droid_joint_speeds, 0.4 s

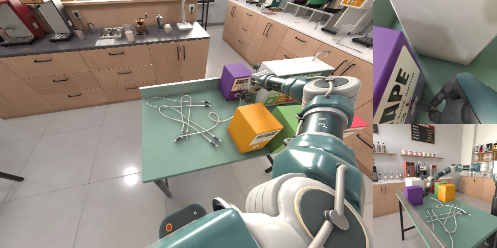R joints 91 68 -122 55 -83 45 -68, 565 -620 59, 55 31 -78, -26 -82 -51, 0, tips 12 44 123, 15 61 126, 7 45 63, -10 43 56, -22 42 51. Torso joints 757. Base. Camera 117 -37 611, 56 -24 -79, -40 -92 0

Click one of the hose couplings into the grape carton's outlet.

[0.00, -0.03, 0.01, -0.03, 0.01, 0.02, 0.00, 1.00, 0.000, 0.000, 0.000, 0.000, 0.000, 0.000, 0.000, 0.000, 0.000, 0.000, 0.000, 0.000, 0.000, 0.000, 0.000, 0.000, -0.001, 0.000, -0.002]
